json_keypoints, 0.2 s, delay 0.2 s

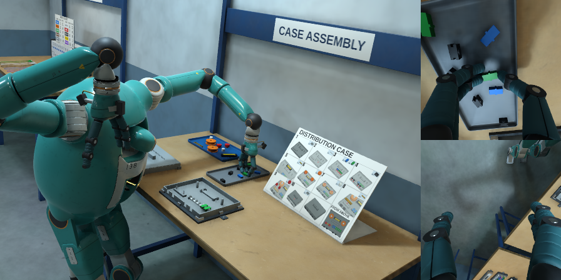R 298 -400 381, 1 0 -100, 0 100 0, 126, tips 0 -75 146, 12 74 147, -12 74 147. L 419 476 21, 1 0 -100, 74 -68 0, 22, tips 0 20 145, 12 -18 146, -12 -21 146. Base. Camera 856 -1189 780, -33 88 -34, 92 38 9
{"right": {"points": [297.2, -400.3, 501.2, 298.1, -473.0, 381.0, 297.9, -326.9, 381.4], "thumb": [0.0, -74.9, 145.6], "index": [11.5, 73.7, 146.7], "middle": [-11.5, 73.7, 146.7]}, "left": {"points": [418.4, 476.2, 140.8, 434.5, 462.2, 20.9, 403.7, 490.5, 20.7], "thumb": [0.0, 19.8, 145.3], "index": [11.5, -17.7, 146.0], "middle": [-11.5, -20.5, 146.0]}, "base": [0.0, 0.0, 0.000]}

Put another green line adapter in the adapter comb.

{"right": {"points": [297.4, -399.9, 501.4, 298.3, -472.7, 381.3, 298.1, -326.6, 381.6], "index": [11.5, 73.6, 146.8], "middle": [-11.5, 73.6, 146.8]}, "left": {"points": [412.3, 439.1, 172.8, 423.0, 432.6, 52.9, 403.0, 446.0, 52.8], "thumb": [0.0, 15.2, 143.4], "index": [11.5, -14.8, 145.1], "middle": [-11.5, -15.0, 145.1]}}
